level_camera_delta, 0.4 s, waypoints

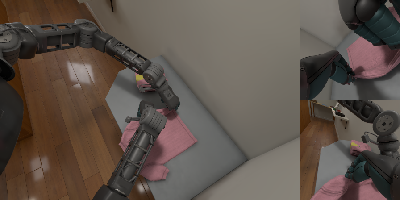R -30 724 365, -25 97 2, 9 0 100, 0, tips 13 48 122, 21 46 124, 4 53 126, -13 47 122. L 122 762 434, 19 97 16, -63 0 77, 0, tips 15 -37 126, 22 -50 126, 4 -49 125, -13 -47 121. Base. Camera 816, 2 85 53, 100 -2 0

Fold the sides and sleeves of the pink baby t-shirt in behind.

R520499470501496511500t507526486i497484491m501488494r500500500 L508498485507500492500t504464483i497520491m501509495r500500500 B500500500
